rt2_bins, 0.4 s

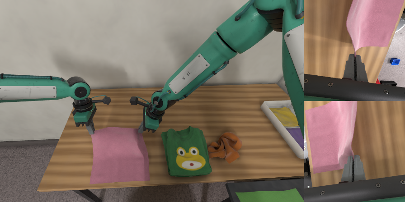R 489 26 888, 0 44 -90, 100 0 -1, 2. L 493 241 888, -25 -1 -97, -97 0 25, 2. Base. Head -3 46. Camera 136 -3 1433, 69 -4 -72, -5 -100 0

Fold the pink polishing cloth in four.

0 134 128 127 152 113 125 251 134 128 128 128 121 128 249 128 128 128 128 128
